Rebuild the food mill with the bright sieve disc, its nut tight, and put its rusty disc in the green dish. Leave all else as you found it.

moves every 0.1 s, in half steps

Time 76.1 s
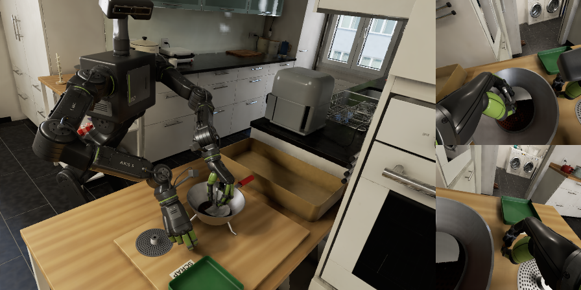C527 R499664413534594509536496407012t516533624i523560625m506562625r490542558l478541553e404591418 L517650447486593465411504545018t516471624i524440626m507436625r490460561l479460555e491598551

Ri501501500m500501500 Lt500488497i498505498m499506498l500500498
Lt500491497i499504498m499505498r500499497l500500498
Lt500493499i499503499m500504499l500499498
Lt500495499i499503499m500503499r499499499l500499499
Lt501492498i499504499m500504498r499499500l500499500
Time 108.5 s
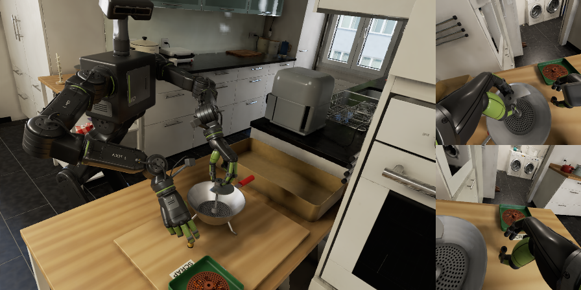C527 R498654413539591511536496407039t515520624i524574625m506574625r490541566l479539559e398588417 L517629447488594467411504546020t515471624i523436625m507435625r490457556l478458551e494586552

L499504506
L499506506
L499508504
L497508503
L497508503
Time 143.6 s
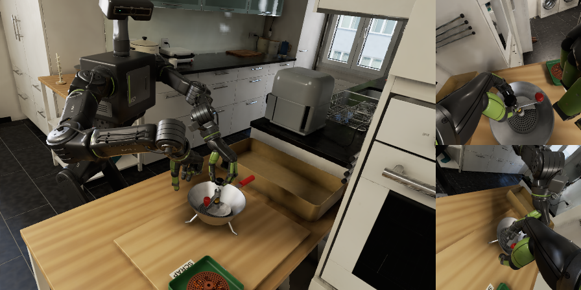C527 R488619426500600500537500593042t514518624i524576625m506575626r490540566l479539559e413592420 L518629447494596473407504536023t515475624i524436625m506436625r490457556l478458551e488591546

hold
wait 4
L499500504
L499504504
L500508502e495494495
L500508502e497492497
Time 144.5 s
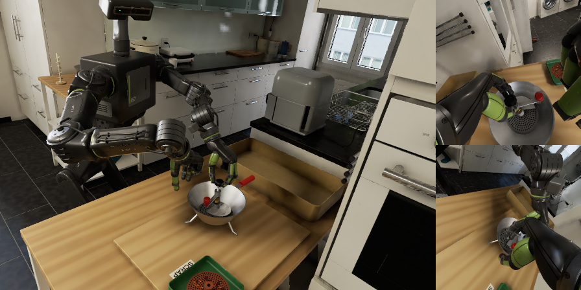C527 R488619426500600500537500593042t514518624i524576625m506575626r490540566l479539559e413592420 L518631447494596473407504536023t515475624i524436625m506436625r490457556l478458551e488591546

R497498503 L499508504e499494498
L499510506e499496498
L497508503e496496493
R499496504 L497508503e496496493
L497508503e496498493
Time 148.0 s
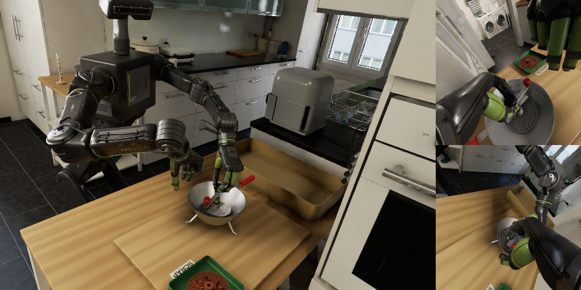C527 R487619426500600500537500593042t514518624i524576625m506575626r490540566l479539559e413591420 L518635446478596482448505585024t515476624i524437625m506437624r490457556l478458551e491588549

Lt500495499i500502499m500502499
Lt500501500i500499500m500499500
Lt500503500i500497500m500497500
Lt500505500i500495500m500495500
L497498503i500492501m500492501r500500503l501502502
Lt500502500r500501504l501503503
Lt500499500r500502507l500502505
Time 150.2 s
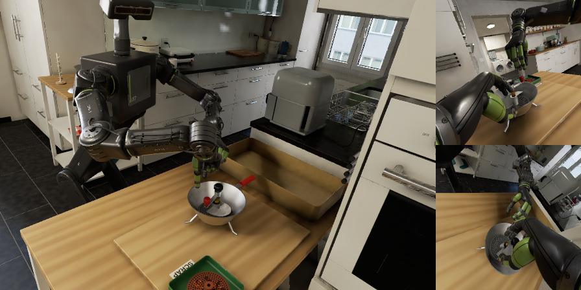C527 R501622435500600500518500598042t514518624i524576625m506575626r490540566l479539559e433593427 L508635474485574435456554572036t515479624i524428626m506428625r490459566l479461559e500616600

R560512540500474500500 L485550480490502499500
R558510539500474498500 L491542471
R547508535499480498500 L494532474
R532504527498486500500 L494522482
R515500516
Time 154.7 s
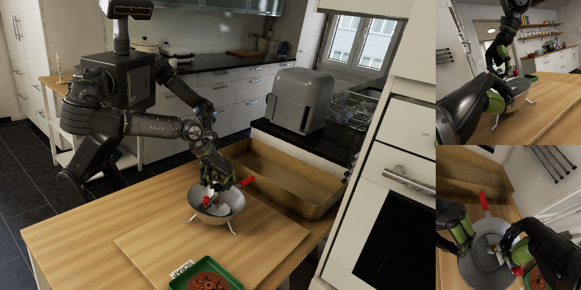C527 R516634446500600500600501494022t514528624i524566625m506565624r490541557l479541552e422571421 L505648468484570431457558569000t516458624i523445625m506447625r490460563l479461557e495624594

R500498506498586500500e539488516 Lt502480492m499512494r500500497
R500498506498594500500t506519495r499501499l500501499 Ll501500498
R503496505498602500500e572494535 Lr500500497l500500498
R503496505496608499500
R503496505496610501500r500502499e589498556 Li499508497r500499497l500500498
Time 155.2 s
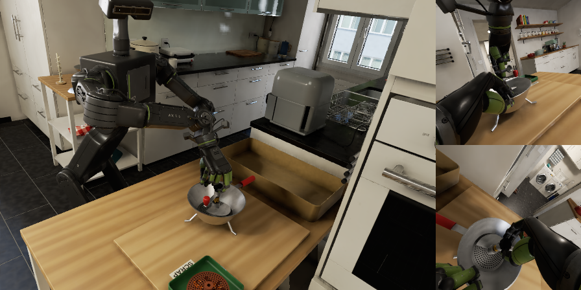C527 R516634446500600501560501420022t514528624i524566625m506565624r490542556l478542551e436569428 L505647468484570430457558569000t515458624i523445625m505447626r490460560l479461554e495624594

R503498503498610501500
R503496503498610501500 Lt502481492r500499498l500499498
R501496502496610501500e575518569
R501498502496610501500e570498575
R502498500498606501500e564484580 Lm500513493r500499499l500499499
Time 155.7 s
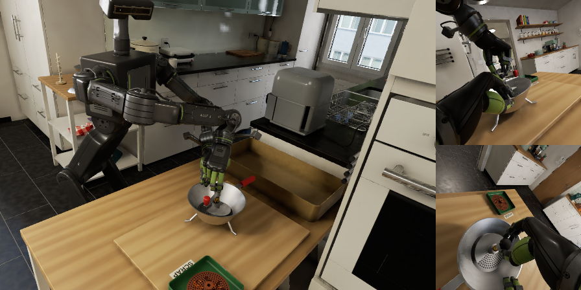C527 R517634447500600501464501407022t514528624i524567625m506565624r490543556l478542551e456571445 L505647468484570430457558569000t515458624i523445625m505447626r490459557l479460552e495624593

R504494501498586500500e549494566
R504494501498560500500
R500496500498534500500 Lt502482492r499499499l500499499
hold
hold
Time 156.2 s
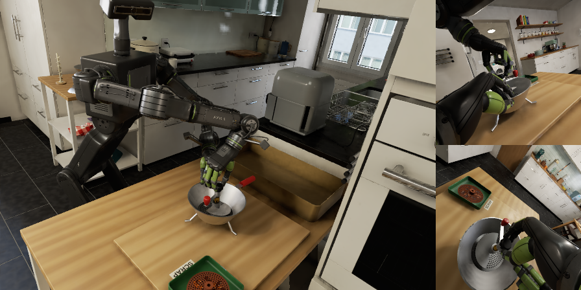C527 R517634447500600500425500434022t514529624i524567625m506566624r490543556l478542551e463571454 L505647468484570430457559569000t515458624i523445625m502447625r490458556l478458551e495624593

hold
Rt505513496i499493498m500495498 Lt501482492m503514493r500499500
R500494500500496500500t501504499i500498499m500498499
R500494500500478500500t500499500i500501500m500501500
R498496500500454500500t500496500i500503500m500503500e485480480 Lt500482492m499513493
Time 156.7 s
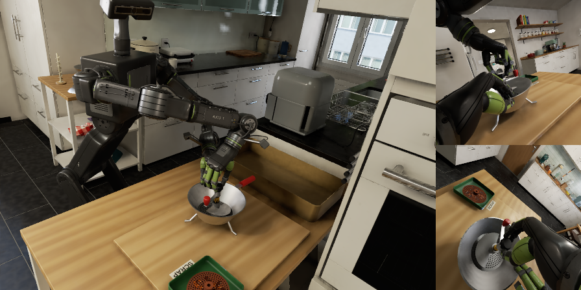C527 R517634447500600501433500426025t514528624i524569625m505567625r490543556l478542551e462571453 L505647468484570430457558569000t516458624i524445625m507447626r490457556l478458550e495624593

R498496500500424500500t500493500i500505500m500505500
R498496501500402500500t501492500i500506500m501507500r500499502l500500503e456464452
R496496501500394500500t501495500i500503500m501506500r500498506l501498505 Lm502514492
R495498503502392500500m501502500r500498504l501497505
R497498503502392500500i500499500r500498507l501498505e430482441
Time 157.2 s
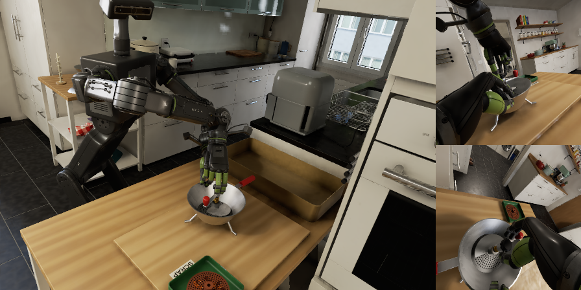C527 R517634447500600501518501402039t515521624i524574625m506575625r490541560l479540556e449563439 L505647468484570430457559569000t515458624i523445625m502448626r490457556l478458550e495624593

R497498503502392500500l500500503
R497498503502392500500r500499505l500500502e421498445 Lm503514491
R497498503502394500500r500500502l500500502
R498498501500400498500e433508462
R498498501502408499500r500500501e447502474
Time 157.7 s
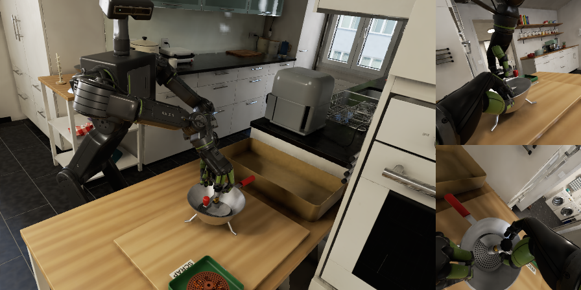C527 R516634447500600500591500460038t515520624i524573625m507574625r490540566l478539559e429562426 L505648468484570431457558569000t515459624i523445625m504448625r490457556l478458550e495624594

R498498501502418500500 Lt499481492m501513492
R500496500502428500500
R500498502502436500500
R502496500500436498500 Lm504515491
R501498502500434498500e498552491
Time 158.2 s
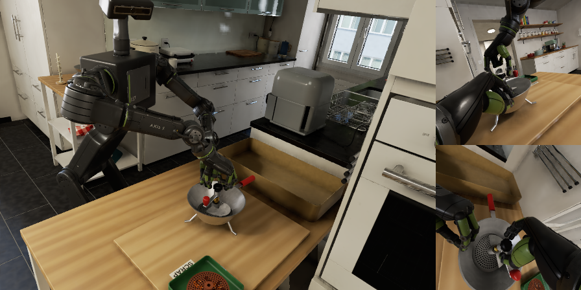C527 R517634446500600500597500523038t515520624i524573625m507574625r490540566l478539560e423565422 L505647468484570430457558569000t514459624i523445625m503448625r490457556l478458550e495624594

R500498502500434500500e501564494
R498498501500432500500e516566500 Li498508497m501514492
R500496502500422498500e534568513
R500496502502412499500
R500500502500402500500 Lt499482492m498511494
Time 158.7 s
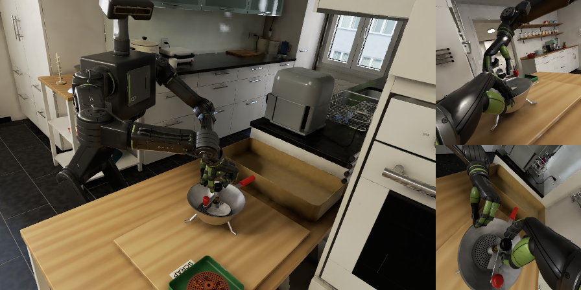C527 R517634446500600501559500581038t515520624i524573625m507574625r490540566l478539560e429581424 L505648468484570431457558569000t515459624i523446625m508448625r490457556l478458550e495624594

R502494500500396498500
R500496502500404500500
R500496502500424500500 Lt499481492m499513493
R498494500498450500500
hold
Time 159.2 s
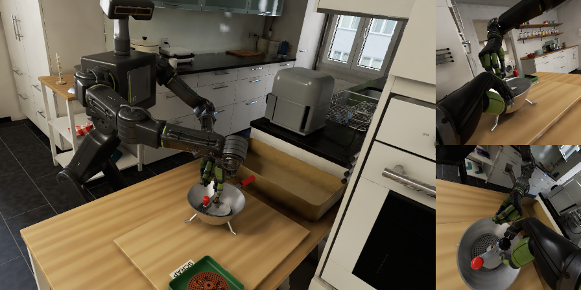C527 R517634446501600501495499600038t515520624i524573625m507574625r490540566l478539560e450583438 L505647468484570430457558569000t515459624i523445625m506448625r490457556l478458550e495624594

hold
hold
hold
R499498506t500511500i500488500m500489500
R497498505498502500500
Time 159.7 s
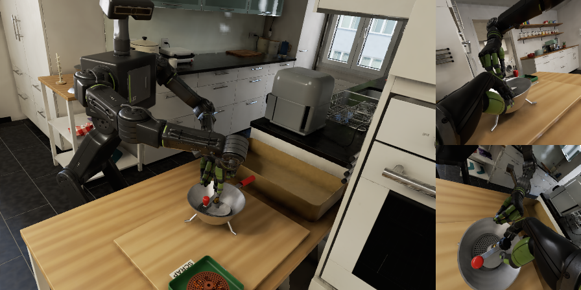C527 R517634446500600500495500600029t515525624i524569626m507569625r490540566l478539560e450583439 L505647468484570431457558569000t515459624i523445625m506448625r490457556l478458550e495624594

R495498505500522500500t500510501i500489500m500489501
R495500503500546502500t500499500i499499499m500502500
R496502501498576501500t502507497i498497498m499500498r500501498l501500498e427498445
R496502501498598500500t504516494i498494497m499496496r500500497
R495498505500602498500t504519494i498491497m499493497l501500497
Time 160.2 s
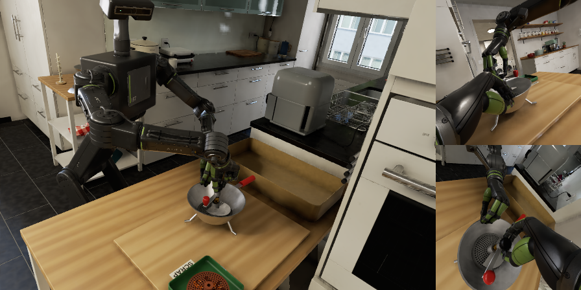C527 R517634446499600499553501585023t513528623i524567625m506566624r490540564l479539558e435583427 L505647468484570431457558569000t514459624i523446625m506448625r490457556l478458550e495625594

R496496507500596498500t504519494i499488497m500492497r500500497e425478462
R498496508500588498500m500492498r500500497l500500498e447466474 Lt500482492i499507497m499513492
R498496508500580498500t505518495r500500497l500500498
R496496507500574500500r500500497l500500498
R498496508498574500500
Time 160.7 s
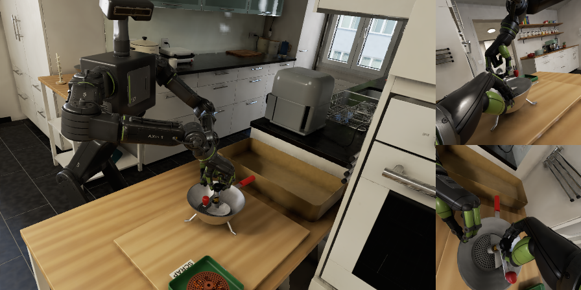C527 R516634446499600500597501526022t513528624i525566625m506565624r490540560l479540555e421576421 L505647468484570431457558569000t515459624i523446624m508448625r490457556l478458550e495625594

R498498508498572500500t506519494r500501497l500501498e503472503 Lt500482493i499506498m497511494
R498498508500572500500 Le499496496
R500496508498576500500 Lt500481492m498512493
R500496508499584498500i498490497r499501498l500501498 Lm501514491
R500498506499592498500
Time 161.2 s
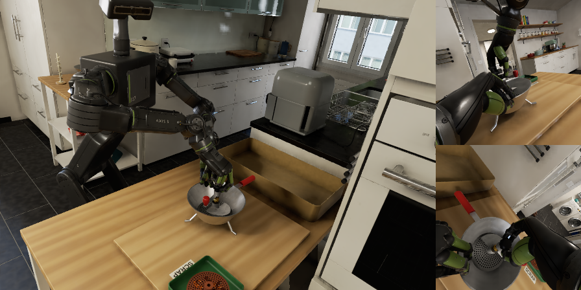C527 R516634446500600500590500456022t513528623i524566625m506565624r490541557l478541552e425571423 L505647468484570430457558569000t514460624i523446625m504449625r490457556l478458550e495624594

R500496506498600500500
R502496507498606500500r500501499l500501499 Lm499513493
R502496507498610500500e588506553 Lm498512493
R503494505498610500500 Lm497511494
R503494505496610499500e584510567
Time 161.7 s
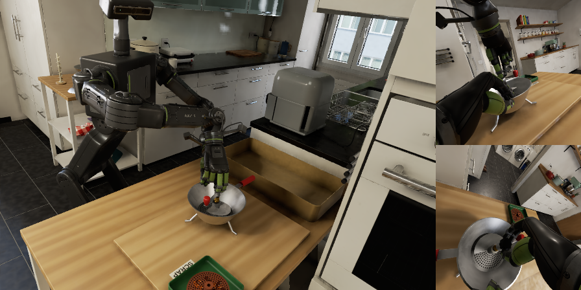C527 R516634447500600501513501401022t514528624i524566625m506565624r490542556l478542551e444573434 L505647468484570430457559569000t514459624i523446625m505448625r490457556l478458550e495624594

R503496505498612501500e580500574
R501496502498610501500e571482578 Lm501515491
R501494502498606500500e566474581
R503494503496586499500e549488568
R503492503496560499500 Li498507497m499513492
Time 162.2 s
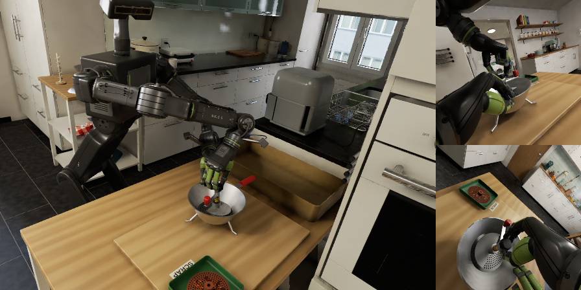C527 R517635448499600500432500427022t514529623i524566625m506565625r490542556l478542551e461570452 L505647468484570430457559569000t515459624i523445625m507448625r490457556l478458550e495624593

R500494502499532498500
R498494500500512498500 Lm498512493
hold
hold
Rt504513497i498492498m500495498r500501500
R502492500498496500500t501504499i500498499m500498499r500501500
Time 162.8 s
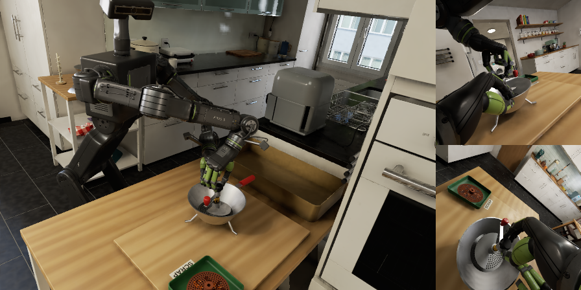C527 R517635448500600501425500433023t514528624i524567625m506565625r490542556l478542551e463571454 L505648468484570431457558569000t515459624i523446625m509448625r490457556l478458550e495624593

R500492500498478500500t500499500i500501500m500501500r500499500
R500494502500454498500t500497500i500503500m500503500r500499500
R498496500500426498500t500495500i500505500m500506500e470468464
R496498501500402500500t501493500i500506500m500507500r500499502l500499501
R496496501502392500500t501495501i500504500m500506500r500499506l501498505
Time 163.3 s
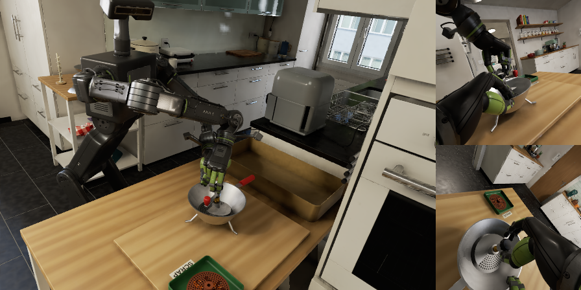C527 R517634447500600500479500402036t514522624i524573625m506572625r490541557l478542551e456565446 L505648468484570431457558569000t515459624i523446625m509448625r490457556l478458550e495625593

R496498501502392500500i500501500m500502500r500499505l501498507e437474441 Lt501482493i499506498m496513493
R496498501502394500500l501498505
R495498503502392500500r500500502l500500503
R495498503502392500500r500500502l500500502e421498445
R497498503502392500500l500500502
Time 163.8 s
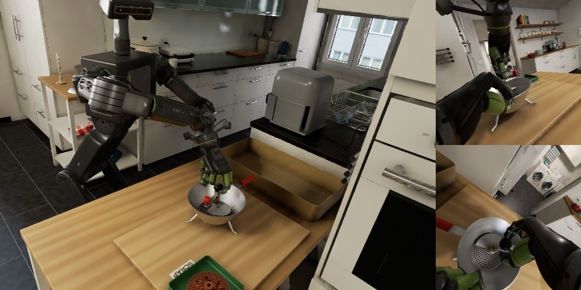C527 R516634447500600500571501430038t514520625i524573625m506574625r490540563l478540558e437561430 L505648468484570431457558569000t516459624i523445625m509448625r490457556l478458550e495624594

R497498503502402500500r500500502
R498498501502410499500r500500502e445510472
R500498502502418499500r500500502
R500496500500430500500r500500502 Lm496514492
R498498500500436500500
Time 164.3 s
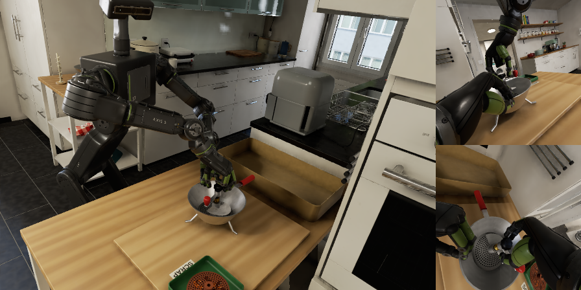C527 R516634447499600500600501499038t515520625i524573625m506573625r490540566l478539559e424563423 L505648468484570431457558569000t516459624i523445625m508448625r490457556l478458550e495624594

R500498502502438500500
R500498502502436500500e500542494
R500498502500434498500e503558495
R498498501500434498500e515564500
R500496502500424500500e531570510 Le501498496
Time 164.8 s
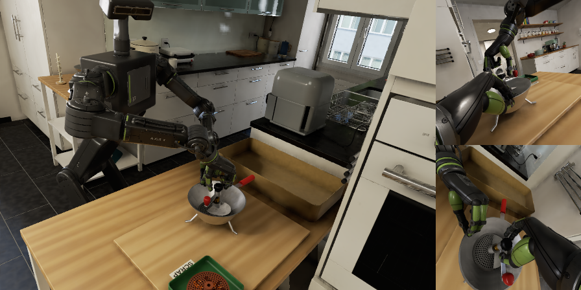C527 R516634446500600500583500556038t515520625i524573625m506573625r490540566l478539559e423574422 L505647468484570431457558569000t515459624i523445625m508448625r490457556l478458550e495624594

R500496502500412500500
R500498502502404500500
R501494502500398498500 Lt502482493m496515491
R500496502500402498500
R498496501500422500500
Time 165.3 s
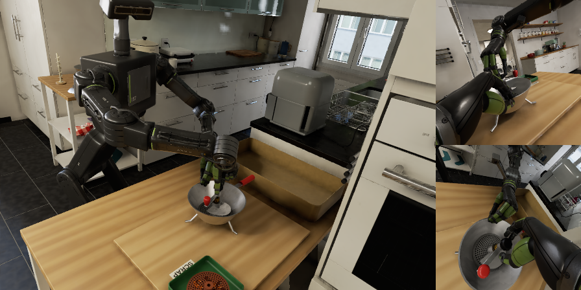C527 R517634446500600501510499599038t515520625i524573625m506573625r490540566l478539559e443584432 L505648468484570431457558569000t516459624i523445625m508448625r490457556l478458550e495624594

R498496501500448500500
R498494501498476500500
hold
R496498501498500501500
hold
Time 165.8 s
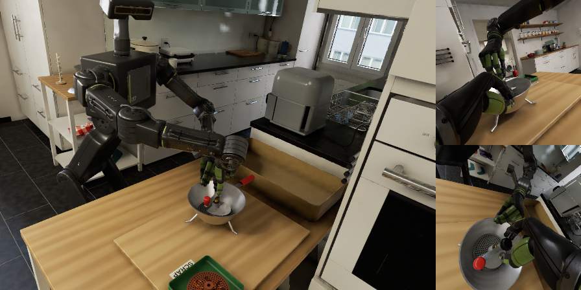C527 R517634446500600501494499600038t515520625i524573625m506573625r490540566l478539559e450583438 L505648468484570431457558569000t516459624i523446625m508448625r490457556l478458550e495624594

hold
R499496504t500511500i500489500m500490500
R499496506498504500500t500513500i500488500m500489500 Li500505498
R499498506498522500500i499489500m500489500
R497498503498546500500t501503498i499500499m500501499
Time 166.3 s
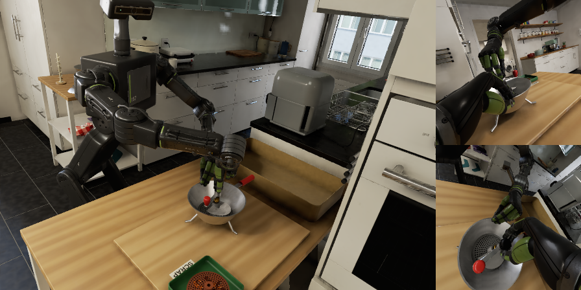C527 R517634447500600500505500600024t514527625i525566626m506566626r490540566l478539559e448583437 L505648468484570431457558569000t516459624i524445625m508448625r490457556l478458550e495624594

R496500501498576500500t502511496i498497498m500499498r500500497l501500498e424500444
R495500503498598500500t503519493i498493497m500495496 Lm496516490
R497498505500600498500i498491497m500493497r500500497l501500497e412488449
R496498507500596498500t503519494i498488497m500490497r500500497e427478463
R498498508500588498500r500500497l500500498e447468474
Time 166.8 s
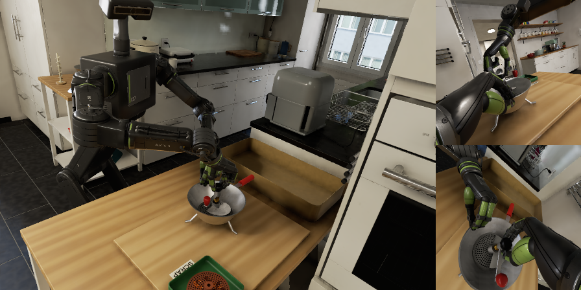C527 R516634446499600499578501562022t513529624i524567625m506567624r490540562l479540556e427581423 L505647468484570431457558569000t516459624i524446625m507448625r490457556l478458550e495624594

R499498506499578498500t504517495i499489497m500492497r500500497l500500498
R499498506498572500500t505519494i499489497m500492497r500500497l500500498
R499498504500570500500t505520494l500501498
R499498504500570500500r500501497l500501498e503472503
R499498506498572500500l500501498
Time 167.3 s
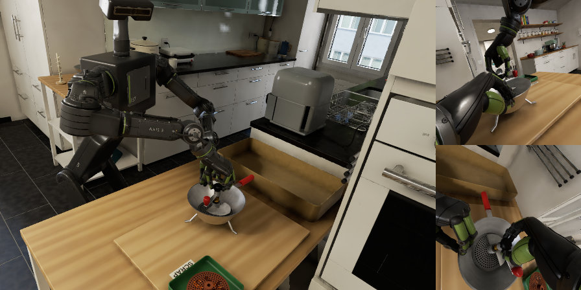C527 R516634447500600500600500501022t514529624i524567625m506566624r490541558l479541553e421573421 L505647468484570431457558569000t516459624i524446625m507448625r490457556l478458550e495625594

R499498506498576500500
R501498504498586500500r499501499l500501498
R501498504498594500500
R501496504498602500500e574492535
R501496502498608501500r500501499
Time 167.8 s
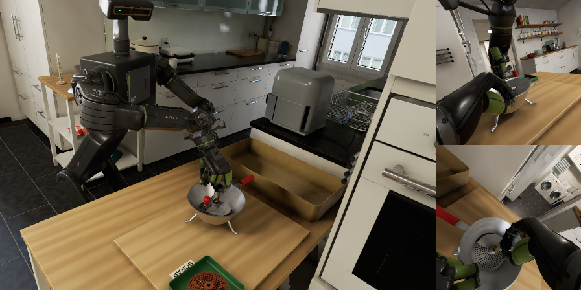C527 R516634447500600501567500426022t514529624i524567625m506566624r490542557l478542551e432571426 L505647468484570431457558569000t516460624i524446625m507449625r490457556l478458550e495625594

R503496503496610501500
R501496502496610501500
R500496502498610501500e579514563
R500496500498610501500e574508568
R500496502498612501500e570492575
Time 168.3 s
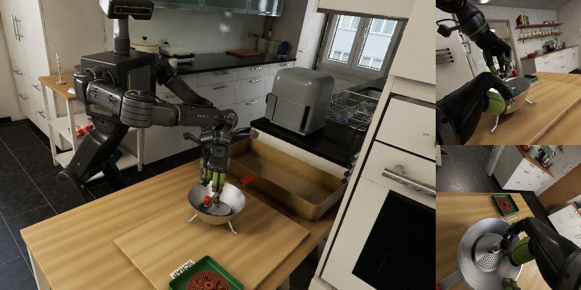C527 R517635447500600501474501404022t513529624i524566625m506566624r490542556l478542551e452573441 L505647468484570430457558569000t516459624i524446625m507448625r490457556l478458550e495624593

R500496502498606501500e564478580
R500494502498586501500e550480570
R500494502498562500500t506520494r500501500
R500494502500534500500
hold
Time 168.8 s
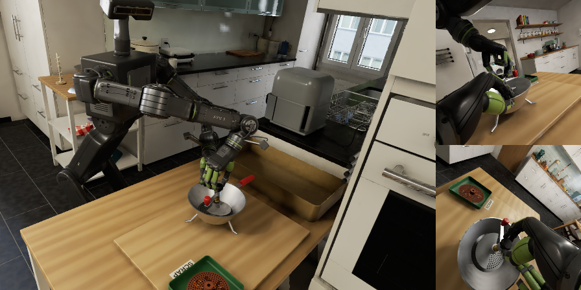C527 R517635448500600500425500434022t514529624i524566625m506566625r490543556l478542551e463571454 L505647468484570430457558569000t516459624i524445625m507448625r490457556l478458550e495624593

hold
R498494501t506519494i498490497
Rt503509498i499495499m500496499
R500492502500496500500t499500500i500501500m500501500 Li499504499m497515491
R498494501500478500500t500498500i500502500m500502500
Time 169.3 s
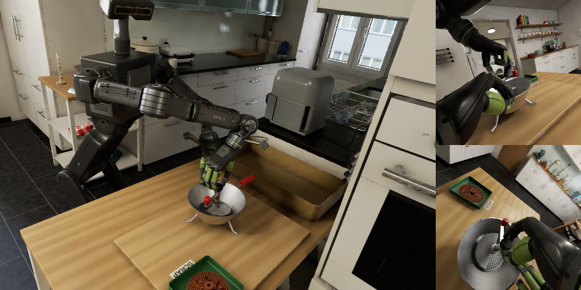C527 R517635448501600500427500432025t513528624i524568626m506568625r490543556l478542551e463571454 L505647468484570430457558569000t516459624i524445625m508448625r490457556l478458550e495624593

R498496501500454502500t500496500i500504500m500504500
R496496501501426502500t501493500i500506500m500506500r500498502l500499502e471470466
R496498501501402502500t501493500i500504500m500507500r500497504l500499503
R496498501502394500500t501496500m500503500r500498507l501498506
R495498503502392500500l500500504e440474444
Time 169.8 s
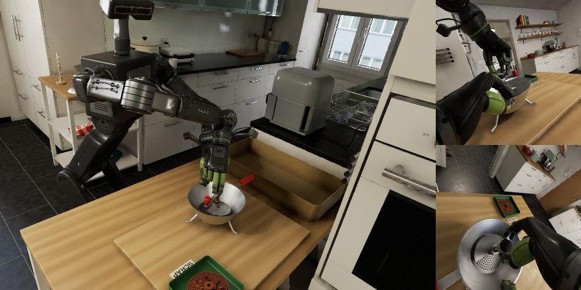C527 R517634447500600500498500400038t514520624i524573625m506574625r490540561l478540555e453564443 L505647468484570430457558569000t516459624i524445625m508448625r490457556l478458550e495624594

R495498503502392500500r500500504l500499502
R497498505502392500500r500500502l500500502e427486445
R497498503502392500500r500500502
R497498503502394500500r500500502
R498498501502400500500l500500502e432510460
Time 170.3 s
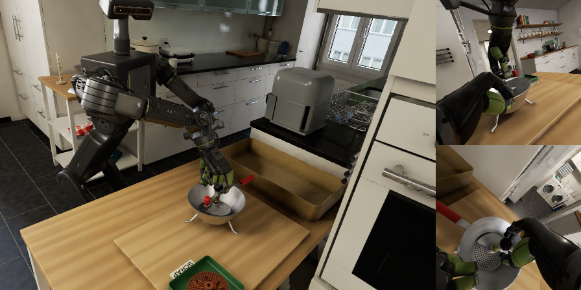C527 R516635447499600500583501445038t515520624i524573625m506574625r490540565l478540558e433561428 L505647468484570431457558569000t516459624i524445625m508448625r490457556l478458550e495624594

R498498501502408500500
R500498502502418500500
R500498502502428499500l501499501
R500498502502434499500
R500498500500436500500
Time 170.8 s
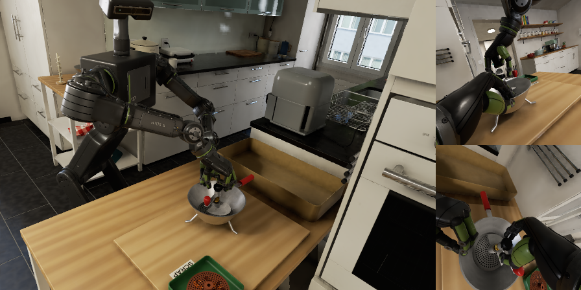C527 R516635447499600500599501512038t515520624i524573625m506574625r490540566l479539560e423564423 L505647468484570431457558569000t516459624i524445625m508448625r490457556l478458550e495624594

R500498502500436500500e500546494
R500496502500434500500e501564494
R498498501500432500500e515568500
R500496502502424499500e532568510 Le500492498
R500498502502412500500
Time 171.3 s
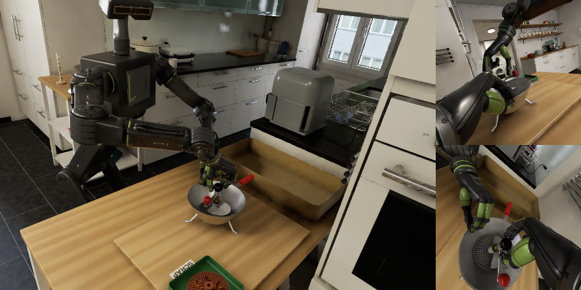C527 R516635446499600500572500569038t515520624i524573625m506574625r490540566l479539560e426579422 L505647468484570431457558569000t516459624i524445625m508448625r490457556l478458550e495624594

R500498502500402500500
R501494502500394498500
R501496502500404500500
R500496502500424500500
R498494501498452500500
